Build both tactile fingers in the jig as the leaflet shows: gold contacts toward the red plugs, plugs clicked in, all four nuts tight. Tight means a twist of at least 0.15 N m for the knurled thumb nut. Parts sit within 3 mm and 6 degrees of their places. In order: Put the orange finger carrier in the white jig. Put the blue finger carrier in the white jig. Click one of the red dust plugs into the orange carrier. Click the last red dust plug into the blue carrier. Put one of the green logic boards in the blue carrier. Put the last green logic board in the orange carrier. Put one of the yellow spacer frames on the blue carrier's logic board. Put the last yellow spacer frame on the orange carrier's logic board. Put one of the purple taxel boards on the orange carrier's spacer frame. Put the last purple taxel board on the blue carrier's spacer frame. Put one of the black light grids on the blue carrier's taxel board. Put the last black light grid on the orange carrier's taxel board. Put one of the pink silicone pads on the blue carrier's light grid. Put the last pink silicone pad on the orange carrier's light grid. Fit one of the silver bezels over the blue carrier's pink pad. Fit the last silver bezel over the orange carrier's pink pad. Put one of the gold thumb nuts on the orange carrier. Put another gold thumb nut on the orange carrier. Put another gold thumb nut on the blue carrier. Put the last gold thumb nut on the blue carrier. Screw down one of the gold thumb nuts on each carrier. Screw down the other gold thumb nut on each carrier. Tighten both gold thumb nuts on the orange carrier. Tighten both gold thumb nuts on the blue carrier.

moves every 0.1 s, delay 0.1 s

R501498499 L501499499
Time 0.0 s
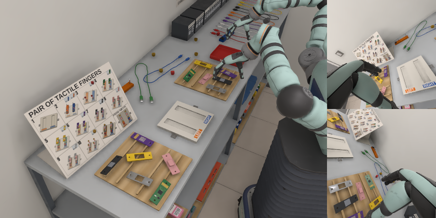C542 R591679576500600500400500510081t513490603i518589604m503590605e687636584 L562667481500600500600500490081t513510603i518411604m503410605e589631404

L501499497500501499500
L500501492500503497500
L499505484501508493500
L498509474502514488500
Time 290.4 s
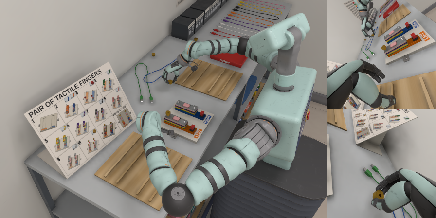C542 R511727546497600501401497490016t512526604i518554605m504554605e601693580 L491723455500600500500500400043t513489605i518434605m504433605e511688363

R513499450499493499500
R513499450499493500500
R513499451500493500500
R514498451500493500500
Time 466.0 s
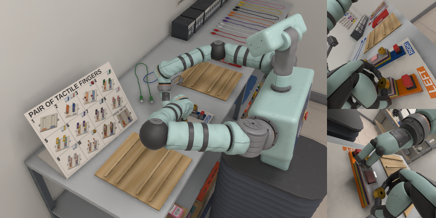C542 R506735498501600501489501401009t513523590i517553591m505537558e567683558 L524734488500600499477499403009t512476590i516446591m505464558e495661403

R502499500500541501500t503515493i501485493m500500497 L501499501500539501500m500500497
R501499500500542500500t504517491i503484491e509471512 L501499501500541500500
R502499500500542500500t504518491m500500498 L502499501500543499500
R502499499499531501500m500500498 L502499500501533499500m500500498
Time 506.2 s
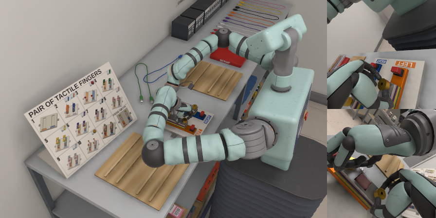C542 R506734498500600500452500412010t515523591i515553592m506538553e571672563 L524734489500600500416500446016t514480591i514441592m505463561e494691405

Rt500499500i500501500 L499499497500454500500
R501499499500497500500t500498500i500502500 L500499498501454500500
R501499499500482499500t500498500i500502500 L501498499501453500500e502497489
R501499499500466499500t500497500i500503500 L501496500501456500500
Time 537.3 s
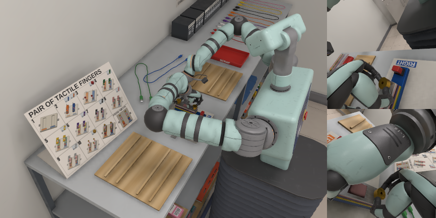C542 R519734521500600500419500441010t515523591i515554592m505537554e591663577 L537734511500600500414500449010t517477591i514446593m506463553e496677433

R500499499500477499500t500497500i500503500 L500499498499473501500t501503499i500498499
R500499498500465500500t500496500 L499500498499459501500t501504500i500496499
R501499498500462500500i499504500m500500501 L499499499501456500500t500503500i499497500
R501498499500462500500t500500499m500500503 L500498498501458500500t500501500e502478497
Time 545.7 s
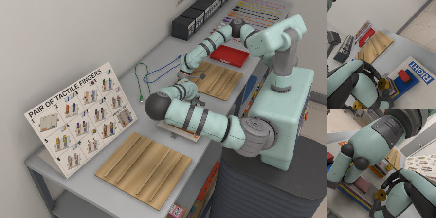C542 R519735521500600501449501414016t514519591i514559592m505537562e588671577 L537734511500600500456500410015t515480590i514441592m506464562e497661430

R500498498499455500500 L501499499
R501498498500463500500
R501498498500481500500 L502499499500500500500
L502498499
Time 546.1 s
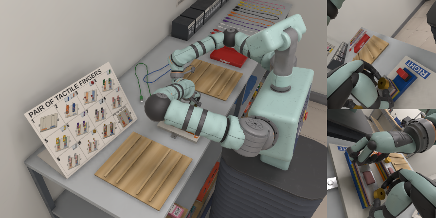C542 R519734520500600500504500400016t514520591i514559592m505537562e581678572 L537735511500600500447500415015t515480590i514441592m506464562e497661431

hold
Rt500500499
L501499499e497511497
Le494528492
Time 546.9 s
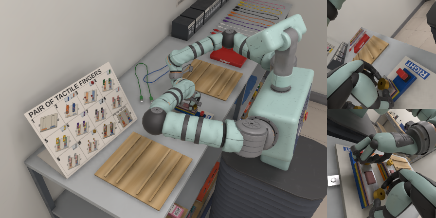C542 R519734520500600500505500400016t514520590i514559592m505537562e580678572 L537734511500600500447500415015t515480590i514441592m506464563e495681426

Le506548497
Rt500500501 Le506533499
hold
hold
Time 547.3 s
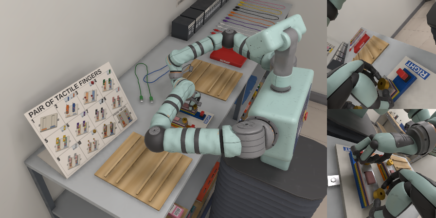C542 R519734520500600500505500400016t514519591i514559592m505537562e580678572 L537734511500600500447500415015t515480590i514441592m506464563e496695425

Rt500501500i500499500
Rt500505500i500495500 Lt500495500i500505500
R501499500
Rt500500499i501495500 Li500505500
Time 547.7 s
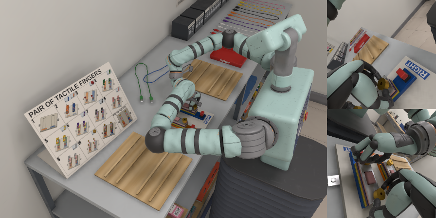C542 R519734520500600500505500400012t514522591i514556592m505537562e580678572 L537735511500600500447500415011t515477591i514444592m506464563e496695425

Ri500499499 Lt500502500i501505500
Rt501506497i501494497m500500499 Lt500496498i501506497m500500499
Rt501514495i502488493m500500497 Lt500489495i502512494m500500497
Rt502518493i503484491 Lt501486494i502512493
R501498499501501500500m500500497 L501498499500502500500t500492497i501507497m500500497
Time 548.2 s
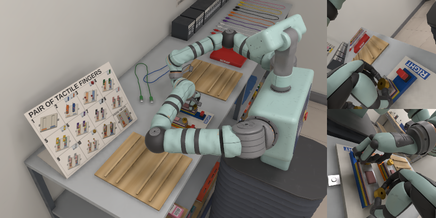C542 R519735521500600500505500400010t514523590i515554591m505537560e580678572 L537735511500600500448500415009t515477590i515447591m506463560e496695425

R501498499501508500500t502518492i503483490m500500497 L501498499500509500500i502508496m500500497
R502499499500515500500 L501498499500516500500t501490496i502510495
R502499499500518500500m500500497e510494507 L502499500500520500500t500491496i502510495m500500497
R501499499500519500500 L502499500500521500500t500493497i502508496
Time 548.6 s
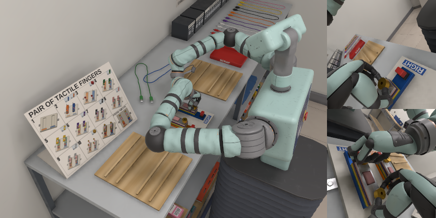C542 R519735521500600501486501401009t512524590i516553591m506537557e584676574 L537735511500600500431500427009t516476590i515446592m506463557e497695427

R501499499500519501500 L502498499500521500500t499491496i502509495m500500497
R501498499499518501500m500500498 L502498499500519500500t499489495i502511494
R501498499499511500500 L502498499500512500500t500488494i503513493m500500498
Lt499489495i502512494m500499498
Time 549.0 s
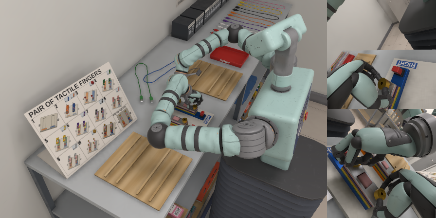C542 R519735521500600500463500407008t510524590i516553591m506537554e587673577 L537735511500600500415500447009t516476590i515447591m506463554e498696431

Rt508518491i502484491m500501498 Lt499488494i502512493
Lt499486493i501514492
Lt500490495i502510494m500499499
Rt507514494i501487493 Lt500494498i501506497
Rt502505498i500495498 Lt500498499i501502499
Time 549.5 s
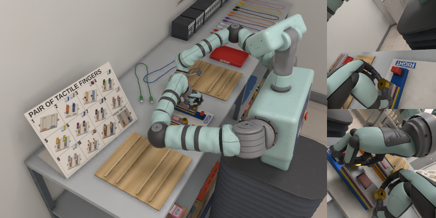C542 R519734521500600500463500407009t510524591i516552592m506538552e587673577 L537735511500600500415500448009t515476590i515447591m506462552e498696431

Rt500499500i501500500m500500501 Lt500501500i500499500m500501501
Ri501501500 Lt500502500
Rt500497500i501502500 L501499499t499502500i499498500
Ri500503500 Lt499503500i500498500
Rt500496500i500504500 Lt499504500i500497499
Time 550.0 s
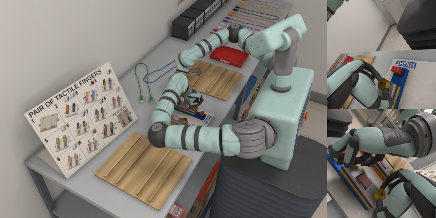C542 R519734521500600500463500407013t509521591i516555592m506538553e587673577 L537735511500600500415500448013t515479591i514444592m506463553e498696431

Lt499502500i499497500m500500501
Rt502499500i499503500m500499503 Lm500501504
Rt504501500m500499506 Lm500501506
Ri499501500m500499506 Lt500499500i500499500m500501506
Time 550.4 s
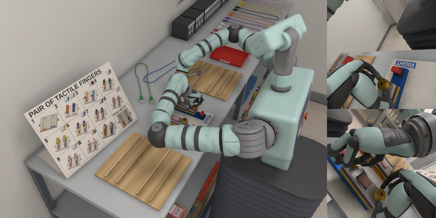C542 R519734520500600500463500407016t511519591i515558592m506537556e587673577 L537735511500600500415500448016t514481591i514442592m506464557e498696431

Rm500500505 Lm499500505
Rt502500500i499500500m500500504
Lm500499502
hold
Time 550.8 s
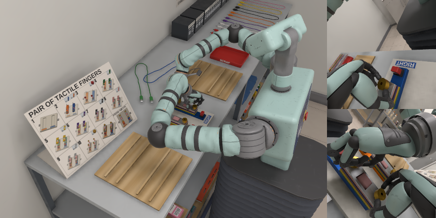C542 R519734520500600500463500407015t514520591i514559592m506537562e587673577 L537735511500600500415500448016t514480591i514441592m505464561e498696431

Rt501503500i500497500 L500498499500497500500
Rt501505500i501495500 L500499498500480501500
Ri501495500 L500499498500461501500e494498479
Rt500502500i501495500 L500498498501453500500
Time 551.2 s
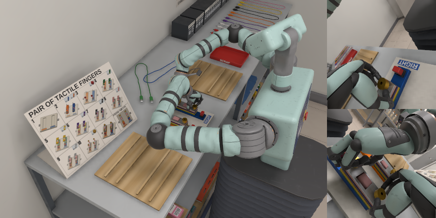C542 R519734521500600500463500407011t515523591i515555592m506537562e587673577 L537735511499600499434499425016t514480591i514441592m506463562e497695427

Rt500500499i500499499 L500498498501456500500
Rt500503498i500497498m500500498 L501497498501473500500
R501499499501502500500t501507496i501494496m500500497 L501498499501490500500
R500499499501509500500
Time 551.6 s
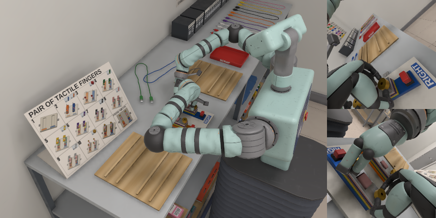C542 R519735521500600500462500408010t514523590i515553591m506537561e587673577 L537734511499600500472500404016t514480591i514441592m506463562e496692424

R500498499500515500500t501508497i501493497m500500497e503489501
R500498499500511501500m500500497
hold
R500499500500501500500i501492497m500500497
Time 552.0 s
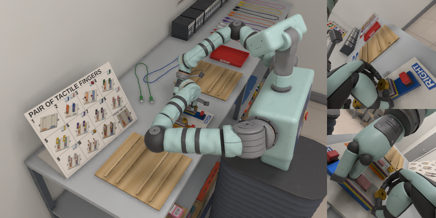C542 R519734520500600500449500414009t512523591i515554591m506537557e589670577 L537734511499600500472500404016t514480591i514441592m506463562e496693424

hold
Lt500497500i500503500
Rt504508497m500500498 Lt500495500i500505500
hold
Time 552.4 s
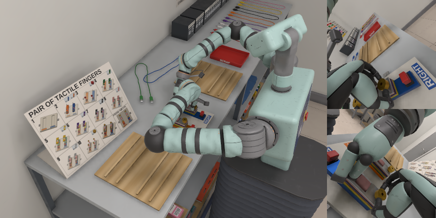C542 R519734521500600500449500414009t512523591i515554591m506537555e589670577 L537734511499600500472500404013t514478591i514443592m506463562e496693424

Li500505500
Rm500501499 Lt500502500i500501500
Lt500495498i501506497m500500499
Lt501488494i502512493m500500497
Lt502483491i504516490
L501498499500501499500t502484492m500500497
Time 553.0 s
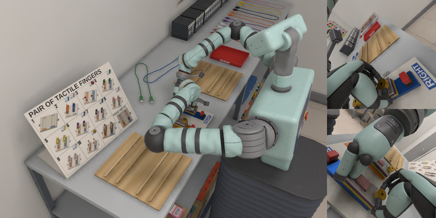C542 R519734521500600500449500414010t513523591i515553591m506538553e589670577 L537735511499600500472500404009t514476590i515446591m506463560e496693424

L501498499500508499500t502483491i504517490m500500497
L501498500500516500500
L501499500500519500500m500500497
L501499500500519500500
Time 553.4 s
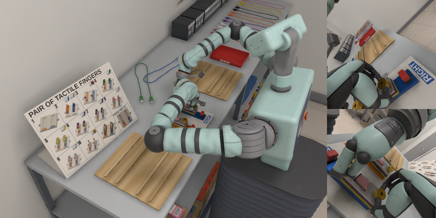C542 R519735521500600500449500414010t514523591i515553591m506538553e589670577 L536734511500600500454500411008t518476590i515446591m506463557e496693424

L502499500500519500500e503507506
L502499500501518500500t497483491i504518490m500500498
L502499499501512500500
hold
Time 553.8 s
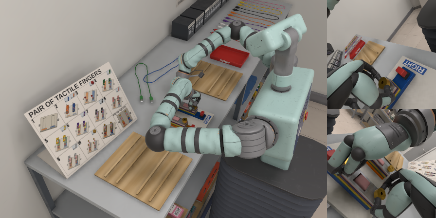C542 R519735521500600500449500414010t514523591i515553591m506538553e589670577 L536734511500600500435501424009t521476591i514446592m506463554e497694426

Li504518488m500499498
hold
L501498499500500500500
Lt493483490
hold
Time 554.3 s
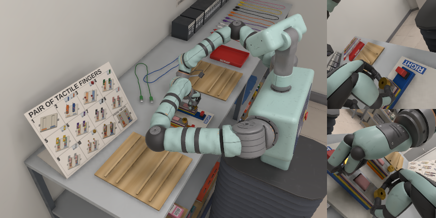C542 R519735521500600500449500414010t514523591i515553591m506538553e589670577 L536734511501600500435501424009t521476591i515447592m506462552e497694426

hold
L501499499500500500500
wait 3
Lt494483491
Lt497492496i502509495
Lt500501500i500501500
Li500499500
Lt500502500i500498500
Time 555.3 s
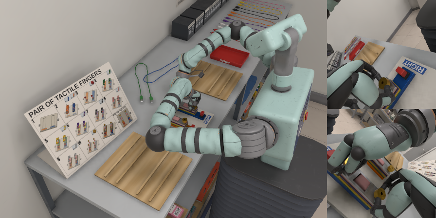C542 R519735521500600500449500414010t514523591i515553591m506538553e589670577 L537734511501600500435501424011t521477591i514446593m506462552e497694426

Lt500503500i500497500
L500498499t499504500i499496500
Lt499504500i499496500
Lt497502500m500501504
Lt495500500i500499499m500501505
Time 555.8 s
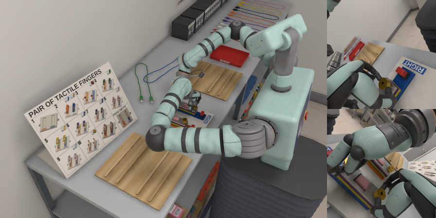C542 R519734521500600500449500414010t514523591i515553592m506538553e589670577 L537734511501600500435501424017t521481591i514442593m506462552e497694426

Lt495499500
Lt496499500m500500505
Lm500500505
hold
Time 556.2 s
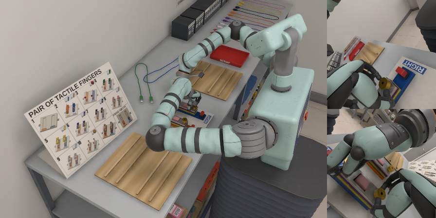C542 R519734521500600500449500414010t514523591i515553592m506538553e589670577 L536734511501600500435501424016t515481591i514441592m506463559e497694426

Lt499500500m500500503
Rt503508497i501493497 Li500499500
Rt501504499i500497499 L501493499t499506500i499494500
R501499499t500499500i500500501 L501484498t498511501i499489501
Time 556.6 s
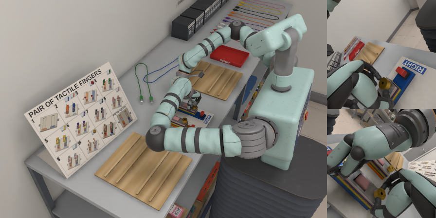C542 R519734521500600500449500414010t514523591i515553591m506538553e589670577 L537734511501600500435501424016t514480591i514441592m506463562e497694426

Ri500501500 L494476490500497500500t499515507i499487506
Rt500498500i500502500 L486472479500494500500t499512506i499490506
Rt500497500i500503499 L478475469500492500500i500493505
Rt500496500i500504500 L473481462500492500500
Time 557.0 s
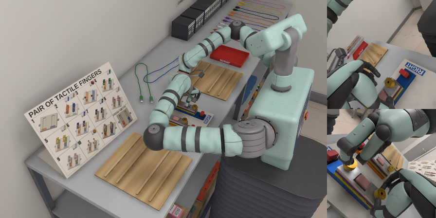C542 R519735521500600500449500414012t514521591i515555592m506538553e589670577 L532724505500600501440501420038t513495597i512427597m506463562e494686416

R501492498t499491501i498510500m500499504 L471485460499492500500
R502482499t499489501i498514501m500500505 L471486460499492500500
R509474505500502500500t499485507i499515506m500500505 L471486460499491500500
R519469513500504500500t500490506m500500505 L471486460499491500500
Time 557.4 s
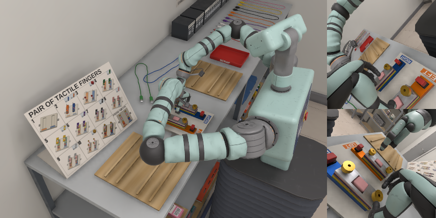C542 R519730521500600500448500414028t513511592i513566592m506537557e592666578 L519718488500600501451501413041t513497597i513424599m506463562e495680395

R528468521500505500500t500494504i500507505m500499504 L472486460499492500500
R534473526500506500500m500499503 L473486461499492500500
R537477528500506499500t500499500m500500502 L476488467499493500500
R537478528500505499500e546485507 L482492476499495500500
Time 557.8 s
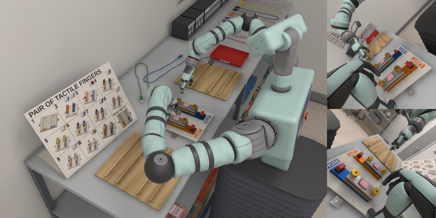C542 R532717530499600501441500419040t513503597i513576598m506536561e610659584 L506712471500600501462501407041t513497597i513424599m506463562e501674377

R531481524500504499500e540488504 L489495486499497500500
R523486517500504499500 L496497494
R514492511
hold
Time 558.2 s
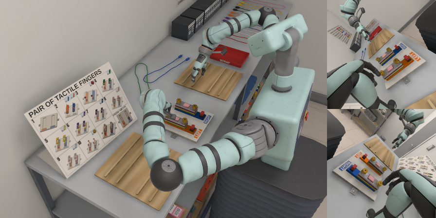C542 R544711539499600501436500423041t513503597i513576599m506537562e624655585 L502710466500600500466500406041t513497597i513424599m506463562e503673374

hold
hold
hold
hold
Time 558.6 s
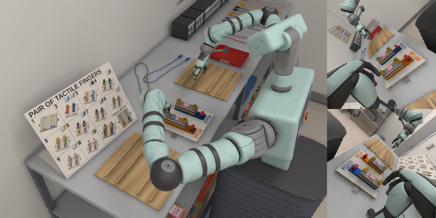C542 R544710540500600501436500423041t513503597i513576599m506537562e625655585 L502710466500600500466500406041t513497597i513424599m506463562e503673374

hold
hold
hold
hold
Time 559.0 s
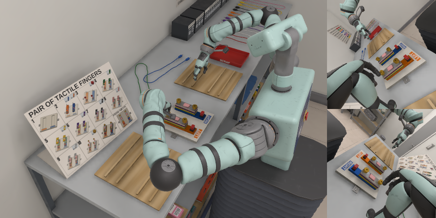C542 R544710540500600501436500423041t513503597i513576599m506537562e624655585 L502710466500600500466500406041t513497597i513424599m506463562e503673374

hold
hold
hold
hold
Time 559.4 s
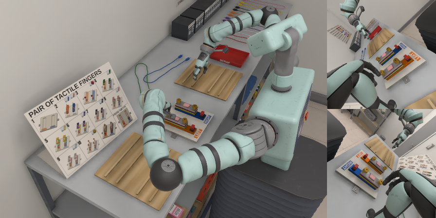C542 R544710540500600501436500423041t513503597i513576599m506537562e624655585 L502710466500600500466500406041t513497597i513424599m506463562e503673374

done
